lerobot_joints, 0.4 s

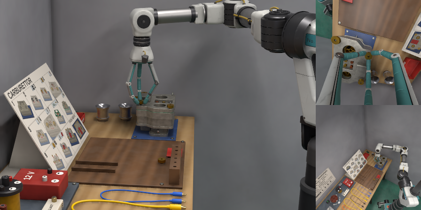R joints 85 113 -88 95 -88 86 -149, 253 -651 124, 0 0 -100, 65 -76 0, 18, tips 0 -14 199, 13 8 199, -15 9 199. Torso joints 395. Base. Camera 1109 967 644, -48 -83 -28, -87 49 2
{"j1.pos": 85.2, "j2.pos": 113.2, "j3.pos": -87.9, "j4.pos": 95.4, "j5.pos": -88.2, "j6.pos": 86.4, "j7.pos": -148.6, "grip.pos": 10, "thumb_x.pos": 0.0, "thumb_y.pos": -14.2, "thumb_z.pos": 198.8, "index_x.pos": 12.6, "index_y.pos": 8.0, "index_z.pos": 199.0, "middle_x.pos": -15.0, "middle_y.pos": 9.2, "middle_z.pos": 198.9, "t1.pos": 395.0, "forward.pos": 0.0, "left.pos": 0.0, "turn_left.pos": 0.0}

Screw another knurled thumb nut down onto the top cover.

{"j1.pos": 86.4, "j2.pos": 112.8, "j3.pos": -89.2, "j4.pos": 95.2, "j5.pos": -88.8, "j6.pos": 86.3, "j7.pos": -87.2, "grip.pos": 2, "thumb_x.pos": 0.0, "thumb_y.pos": -4.3, "thumb_z.pos": 195.8, "index_x.pos": -3.0, "index_y.pos": 1.8, "index_z.pos": 193.1, "middle_x.pos": 1.9, "middle_y.pos": 0.4, "middle_z.pos": 192.2, "t1.pos": 400.2, "forward.pos": 0.0, "left.pos": 0.0, "turn_left.pos": 0.0}
